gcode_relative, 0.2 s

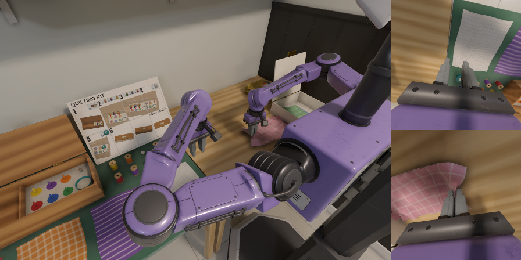R 401 -77 46, -1 -6 -100, 16 98 -6, 7. L 347 287 180, 0 0 -100, -1 100 0, 29. Base. Camera -65 541 717, 64 -38 -67, -53 -85 -2

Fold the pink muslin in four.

T1 G91 G1 X-1.1 Y-2.8 Z6.0 A0.0 B0.0 C0.0 S0.0
